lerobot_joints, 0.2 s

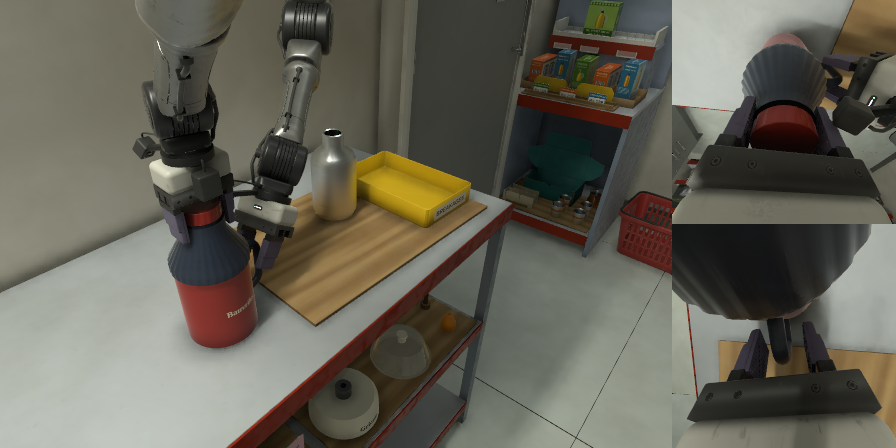R joints 4 1 -60 65 -20 -37 42, 317 76 88, 48 29 -83, 53 -85 0, 44. L joints 65 24 -123 92 -122 51 -163, 392 123 209, 0 0 -100, -94 -35 0, 65. Torso joints 747. Base. Camera 443 735 576, -33 -77 -54, -91 41 -2
{"right_j1.pos": 4.2, "right_j2.pos": 1.3, "right_j3.pos": -60.4, "right_j4.pos": 64.9, "right_j5.pos": -19.8, "right_j6.pos": -37.3, "right_j7.pos": 42.4, "right_grip.pos": 47, "left_j1.pos": 64.5, "left_j2.pos": 24.3, "left_j3.pos": -122.8, "left_j4.pos": 92.0, "left_j5.pos": -122.1, "left_j6.pos": 51.5, "left_j7.pos": -163.3, "left_grip.pos": 69, "t1.pos": 747.2, "forward.pos": 0.0, "left.pos": 0.0, "turn_left.pos": 0.0}

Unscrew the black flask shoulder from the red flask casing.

{"right_j1.pos": 4.3, "right_j2.pos": 1.2, "right_j3.pos": -60.3, "right_j4.pos": 64.7, "right_j5.pos": -19.8, "right_j6.pos": -37.3, "right_j7.pos": 42.3, "right_grip.pos": 7, "left_j1.pos": 64.7, "left_j2.pos": 24.4, "left_j3.pos": -122.8, "left_j4.pos": 92.3, "left_j5.pos": -122.0, "left_j6.pos": 51.6, "left_j7.pos": -163.3, "left_grip.pos": 55, "t1.pos": 747.4, "forward.pos": 0.0, "left.pos": 0.0, "turn_left.pos": 0.0}
